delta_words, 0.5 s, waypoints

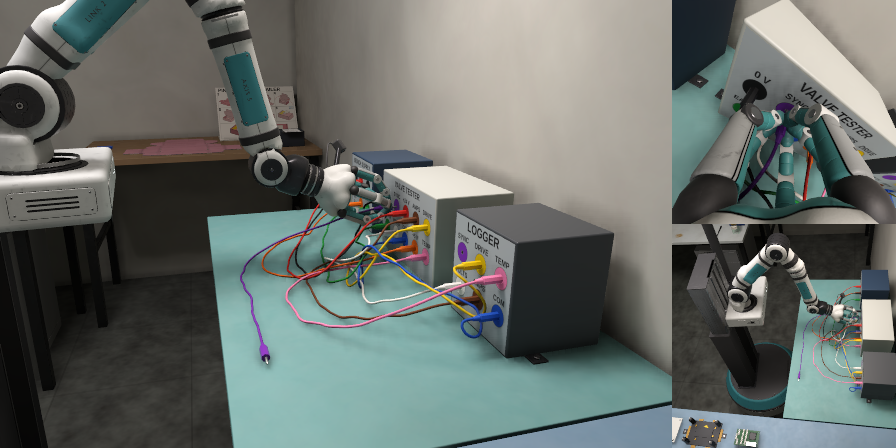R 97 281 1051, 89 38 24, 14 28 -95, 6, tips 0 -10 144, 8 -3 142, 6 8 143, -4 13 144, -12 -7 144. Base. Camera 393, 0 29 96, 100 1 0

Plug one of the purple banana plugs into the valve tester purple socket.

R right 2 tipaway 1 cw 1 tipright 5 open 15t500525480i472509474m480473470r518469469l533515469 B500500500
